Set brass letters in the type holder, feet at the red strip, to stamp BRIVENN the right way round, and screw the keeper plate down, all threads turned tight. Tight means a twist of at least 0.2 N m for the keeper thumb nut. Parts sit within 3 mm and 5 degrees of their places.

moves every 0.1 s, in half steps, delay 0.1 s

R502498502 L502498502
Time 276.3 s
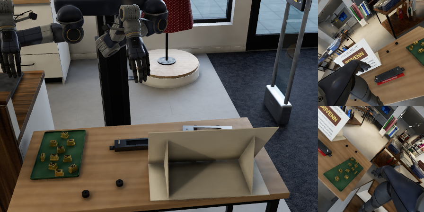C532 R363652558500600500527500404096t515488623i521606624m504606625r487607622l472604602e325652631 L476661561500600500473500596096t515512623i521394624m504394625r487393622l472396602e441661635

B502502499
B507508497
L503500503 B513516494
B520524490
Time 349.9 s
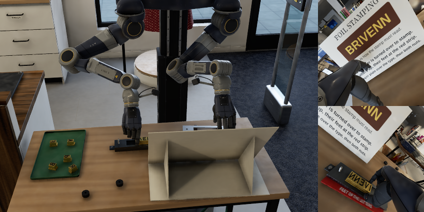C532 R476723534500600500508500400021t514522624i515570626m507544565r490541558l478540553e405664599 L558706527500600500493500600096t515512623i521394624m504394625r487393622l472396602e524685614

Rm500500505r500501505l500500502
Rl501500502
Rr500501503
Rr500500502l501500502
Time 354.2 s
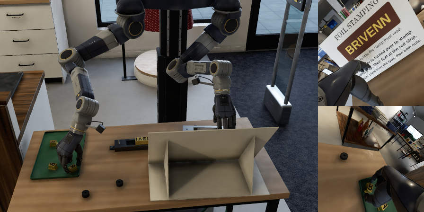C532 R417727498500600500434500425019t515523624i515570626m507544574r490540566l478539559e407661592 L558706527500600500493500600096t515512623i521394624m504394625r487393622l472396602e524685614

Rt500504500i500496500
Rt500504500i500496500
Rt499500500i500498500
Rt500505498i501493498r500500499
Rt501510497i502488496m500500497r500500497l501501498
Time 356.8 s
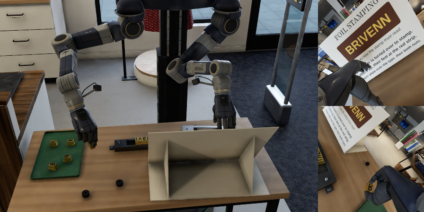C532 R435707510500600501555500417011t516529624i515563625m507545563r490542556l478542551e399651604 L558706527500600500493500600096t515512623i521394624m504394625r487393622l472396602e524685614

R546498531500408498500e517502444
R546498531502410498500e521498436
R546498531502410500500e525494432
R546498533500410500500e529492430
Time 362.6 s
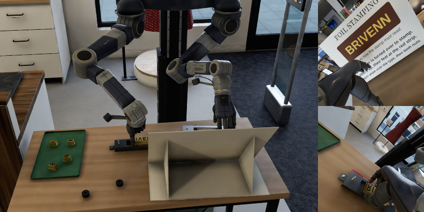C532 R472721534500600500492500600020t515523624i516571626m506543574r490541565l478539559e428648559 L558706527500600500493500600096t515512623i521394624m504394625r487393622l472396602e524685614

R482438494500538500500e470476518
R470452490500558500500e458488531
R462470486500574500500e454500539
R458486483500584500500e451506547
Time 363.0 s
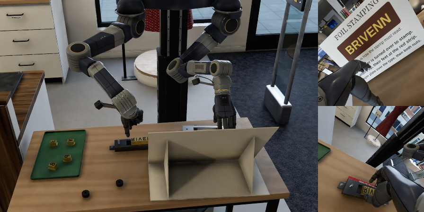C532 R468709533500600500520500598020t515523624i516571626m506543574r490540566l478539559e421642563 L558706527500600500493500600096t515512623i521394624m504394625r487393622l472396602e524685614

R456496483500586500500e451510555
R456498483500588500500e453514559
R458498483500588500500e455514565
R458498481500588500500e459512570
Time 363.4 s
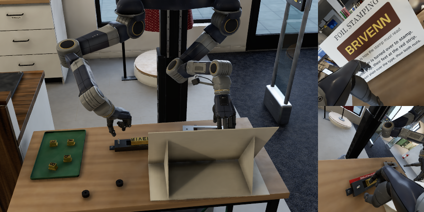C532 R460708529500600501570500571020t515523624i516571626m506543574r490540566l478539559e410644575 L558706527500600500493500600096t515512623i521394624m504394625r487393622l472396602e524685614

R456498481498588500500e463510572
R456500483498588500500e467510574
R456500483500588500500e471504576
R456498483500588500500e477500570
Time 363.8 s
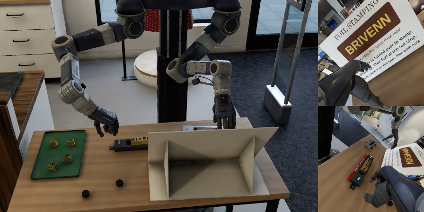C532 R448708524500600501600500503020t515523624i516571626m506543574r490540566l478539559e402646592 L558706527500600500493500600096t515512623i521394624m504394625r487393622l472396602e524685614

R456496481500586502500e481492564
R458498481500588502500e483480558
R458498483498588500500e485468550
R458498483498584500500e490458532
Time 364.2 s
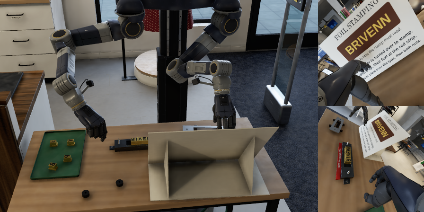C532 R438708519500600501579501439020t515523624i516571626m506543574r490540566l478539559e397644606 L558706527500600500493500600096t515512623i521394624m504394625r487393622l472396602e524685614

R460498484500580500500e494446510
R466498486500574500500e496446500
R470498488500568500500e500484498 Le498502496
R468498486500570500500e502540504
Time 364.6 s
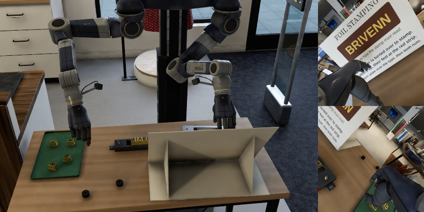C532 R430708516501600501536500407020t515523624i516571626m506543574r490540566l478539559e395633610 L558705527500600500493500600096t515512623i521394624m504394625r487393622l472396602e524685614

R462498484500576502500e506566498
R458498483500584502500
R456498481498588502500
R456498479500590502500e515526444
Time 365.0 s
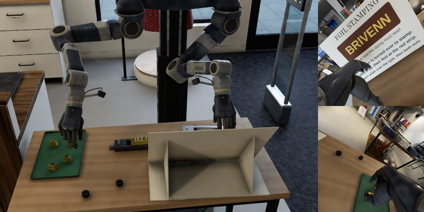C532 R422708512501600500482501402020t515523624i516571626m506543574r490540566l478539559e396643609 L558705527500600500493500600096t515512623i521394624m504394625r487393622l472396602e524685614

R456500481500590502500e519514430
R456500481500590502500e525514424
R456498481502590500500e533516418
R456500483502590500500e539510414
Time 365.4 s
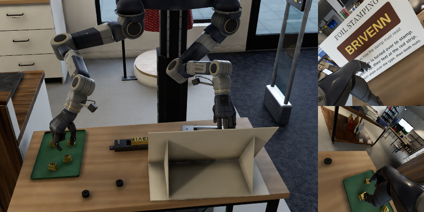C532 R410708507500600499419499441020t515523624i516571626m506543574r490540566l478539559e400647596 L558706527500600500493500600096t515512623i521394624m504394625r487393622l472396602e524685614

R458502483502590500500e545506415
R462516486502580500500e549508421
R472536490502564502500
R482548496502544502500
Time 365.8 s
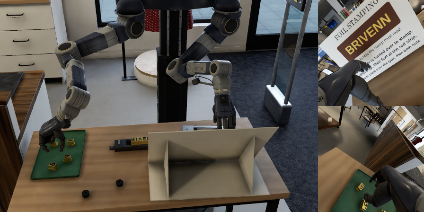C532 R401709503501600499400501496020t515523624i516571626m506543574r490540566l478539559e409649578 L558706527500600500493500600096t515512623i521394624m504394625r487393622l472396602e524685614

R490548500500524500500
R496534502500512500500
R500518502
R504506502
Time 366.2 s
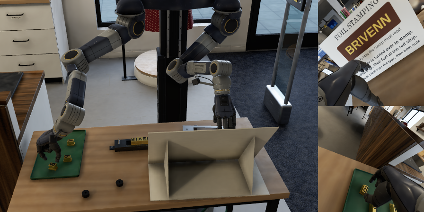C532 R397720501500600500404500526020t515523624i516571626m506543574r490540566l478539559e416654572 L558706527500600500493500600096t515512623i521394624m504394625r487393622l472396602e524685614

hold
hold
R500498502
hold
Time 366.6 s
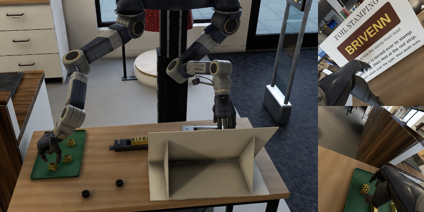C532 R397721501500600500404500526020t515523624i516571626m506543574r490540566l478539559e417655571 L558706527500600500493500600096t515512623i521394624m504394625r487393622l472396602e524685614

hold
hold
R502512502
R502524504
R502524504
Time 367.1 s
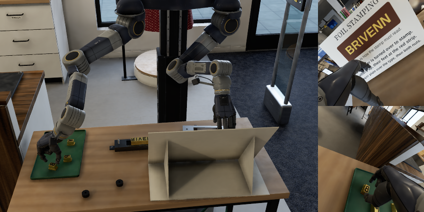C532 R397721501500600500403500526020t515523624i516571626m506543574r490540566l478539559e417655571 L558706527500600500493500600096t515512623i521394624m504394625r487393622l472396602e524685614

R502518502498500502500
R504510502
hold
hold
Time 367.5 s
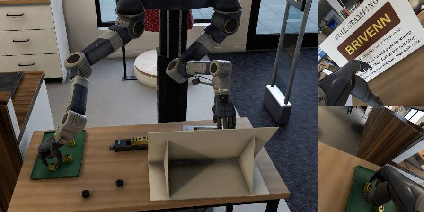C532 R397727501500600500404500526020t515523624i516571626m506543574r490540566l478539559e418658571 L558706527500600500493500600096t515512623i521394624m504394625r487393622l472396602e524685614

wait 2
Rt500504500i500494500
hold
Rt500504500i500494499
Rt500503500i500494499
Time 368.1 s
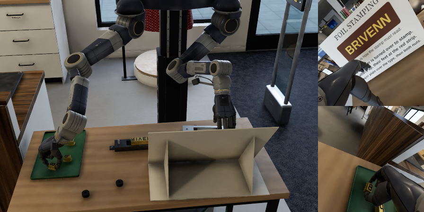C532 R397726501500600499404500526014t515526624i516566626m506543574r490540566l478539559e418657571 L558706527500600500493500600096t515512623i521394624m504394625r487393622l472396602e524685614

Rt500503500i500495500
Rt499499500i499501500
Rt500505499i500496499m500500499r500500499
Rt500510498i501491497m500500497r500500497l501500498
Rt501514496i502487496
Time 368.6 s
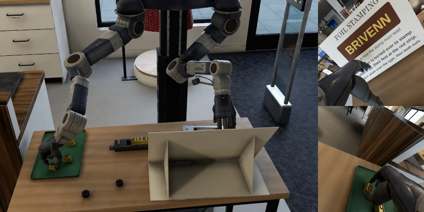C532 R397726501500600499404500526012t515527624i515564625m506543574r490540566l478539559e418657571 L558706527500600500493500600096t515512623i521394624m504394625r487393622l472396602e524685614

Rm500500497r500500497l501501497
Rt501514496i502486496m500500497r500500497
Rm500500497l500500498
Rm500500497r500500497l500500498
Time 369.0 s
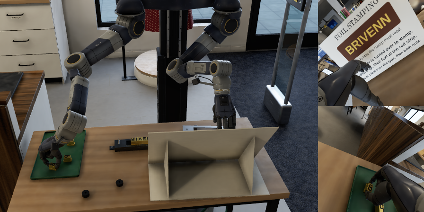C532 R397727501500600499404500526010t515529624i515563625m506544570r490540562l479540556e418657571 L558706527500600500493500600096t515512623i521394624m504394625r487393622l472396602e524685614

Rm500500497l500500498
hold
R502492502m500500497r500501497l500501498
R502480502
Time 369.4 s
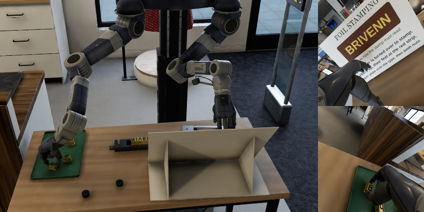C532 R397726501500600500404500526010t515528624i515563625m506544567r490540559l479540554e418657571 L558706527500600500493500600096t515512623i521394624m504394625r487393622l472396602e524685614

R502460504500498500500m500500497l500501498
R506440506500496500500e482470506
R522430512500484500500m500501498r500501499e472468516
R548434523500464500500e462476538
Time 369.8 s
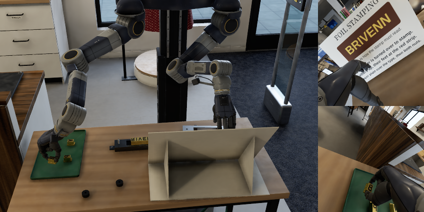C532 R398719501500600499403500525010t515528624i515563625m506544564r490541557l478541552e416654572 L558706527500600500493500600096t515512623i521394624m504394625r487393622l472396602e524685614

R572450535500444500500e455484555
R589470545500430500500e459494562
R603486549500420500500e465496562
R609496551500416500500e471494558
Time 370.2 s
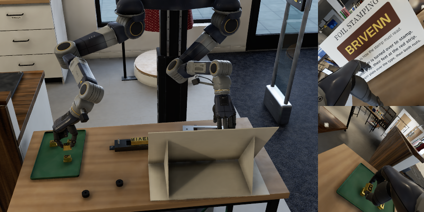C532 R415708509499600499402499478011t515528624i515563625m506545563r490542556l478542551e406650584 L558706527500600500493500600096t515512623i521394624m504394625r487393622l472396602e524685614

R609498551500416500500e475492552
R609500551502416498500e479488546
R609500549502416498500e484488540
R607498549500416498500e486482534
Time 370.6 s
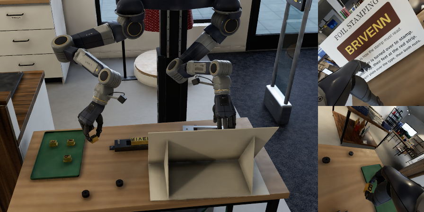C532 R439708521500600499435499424011t515528624i515563625m506545563r490542556l478542551e401648595 L558705527500600500493500600096t515512623i521394624m504394625r487393622l472396602e524685614

R605502549500418498500e488480526
R601510547500420498500e494482514
R586524539500434498500e498494504
R560540527500454498500e502512500
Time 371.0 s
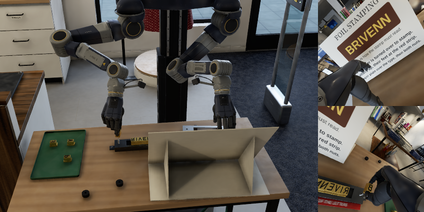C532 R461710531500600500491500400011t515528624i515563625m506545563r490542556l478542551e398644601 L558705527500600500493500600096t515512623i521394624m504394625r487393622l472396602e524685614

R536546516500472498500e504520500
R518540508500488500500e504524500
R506528504500496500500e504518500
R504516502e502510500
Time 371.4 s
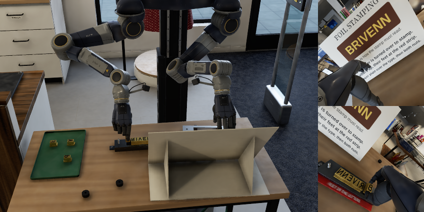C532 R468719534501600500509500400011t515528624i515563625m506545563r490542556l478542551e399648601 L558706527500600500493500600096t515512623i521394624m504394625r487393622l472396602e524685614

R502506502e502504498
hold
hold
hold
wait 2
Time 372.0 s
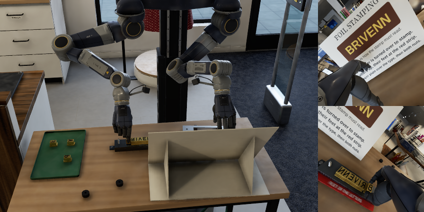C532 R468720534501600500509500400011t515528624i515563625m506545563r490542556l478542551e399649601 L558706527500600500493500600096t515512623i521394624m504394625r487393622l472396602e524685614

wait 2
R502500500498500500500
R504500500
R504502502
R502504502500500502500
R502506502
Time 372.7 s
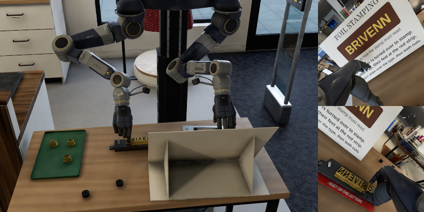C532 R468721534501600499509499400011t515528624i515563625m506545563r490542556l478542551e400650601 L558706527500600500493500600096t515512623i521394624m504394625r487393622l472396602e524685614

R502506502
R502504502
R502502502
R502502502
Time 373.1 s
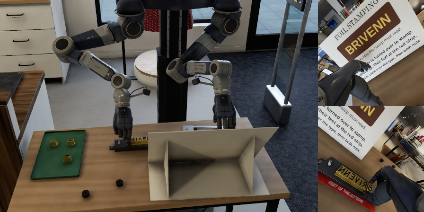C532 R468723534500600499509499400011t515528624i515563625m506545563r490542556l478542551e400652601 L558706527500600500493500600096t515512623i521394624m504394625r487393622l472396602e524685614

R502502502
R502502502
R502502502
hold
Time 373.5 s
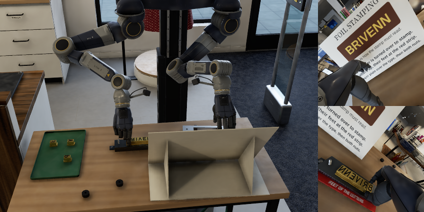C532 R468723534500600499509499400011t515528624i515563625m506545563r490542556l478542551e400652601 L558706527500600500493500600096t515512623i521394624m504394625r487393622l472396602e524685614

hold
Rt500507499i501493498
Rt500499500i500499500
Rt500499500i500502500
Rt500498500i500503500
Rt500497500i500504500
Rt500496500i500505500m500500502r500499502l500499501
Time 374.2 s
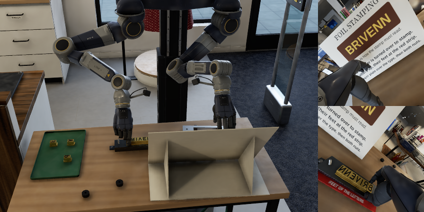C532 R468724534500600499509499400015t515526624i515566625m506545563r490542556l478542551e400652601 L558706527500600500493500600096t515512623i521394624m504394625r487393622l472396602e524685614

Ri500504500m500499507r500499504l500499504
Rt500499500i500503500m500498508l500499503
Rm500499507r500499506l501498504
Rm500500505l501499504
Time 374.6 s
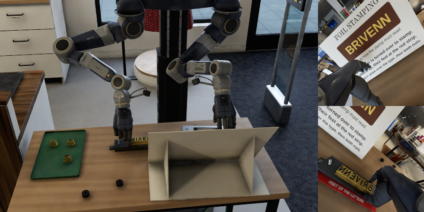C532 R468724534500600499509499400019t515523624i515570625m506543569r490541560l478540554e400652601 L558706527500600500493500600096t515512623i521394624m504394625r487393622l472396602e524685614

Rm500500502r500500504l501499504
Rm500500502r500500502l500500502
Rr500500502l500500502
Rl500500501
Rm500501501
R502492502t500491500i500508500 L506498506
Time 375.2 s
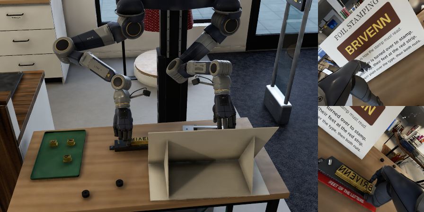C532 R468724534500600499509499400019t515523624i515571625m506543574r490540566l479539559e400652601 L558706527500600500493500600096t515512623i521394624m504394625r487393622l472396602e524685614

R502480502t500483500i500516500 L514496512500504500500
R508462504 L526492524500510500500
R520440508e496468482 L542486541500514500500
R544436515500502500500i500503500e506480462 L559484555500518500500
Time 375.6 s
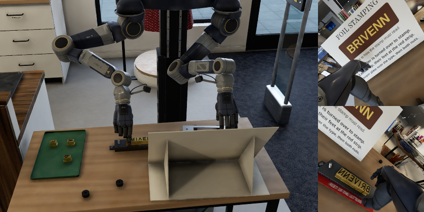C532 R468719534501600499509499400040t515509624i515585626m506544574r490540566l479539559e400650600 L561705530500600500497500600096t515512623i521394624m504394625r487393622l472396602e525686613

R572448521e525506436 L571480567500522500500
R596468527500504500500e547532411 L577478573500526500500
R612486531500506500500e573552393 L579478575500528500500
R600496529e579550405 L569480565500524502500
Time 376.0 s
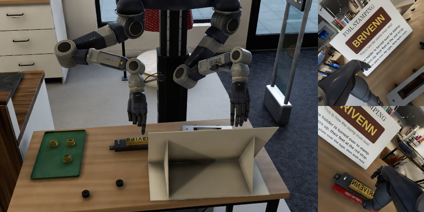C532 R486708539501600499506499400045t515506624i515588626m506544574r490540566l479539559e405651587 L577700545501600499516500599096t515512623i521394624m504394625r487393622l472396602e532690608

R568498521500502502500e561532437 L547486545502516500500e533498444
R542498515500502500500e544520461 L534490528502508498500e483450426
R534500514 L526492524500506500500e449394393
R534500512500502500500 L522492526500508502500e459368383
